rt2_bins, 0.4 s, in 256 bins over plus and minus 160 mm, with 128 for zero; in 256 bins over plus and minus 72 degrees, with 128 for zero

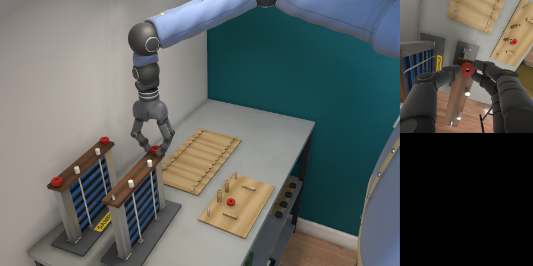R 811 -130 278, 0 0 -100, -96 -28 0, 22, tips 0 -23 177, 15 22 178, -15 21 178. Base. Camera 218 637 907, 41 -75 -52, -88 -47 -2

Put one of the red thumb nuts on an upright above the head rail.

0 128 127 128 128 128 53 244 128 128 128 128 128 128 128 128 128 128 128 128
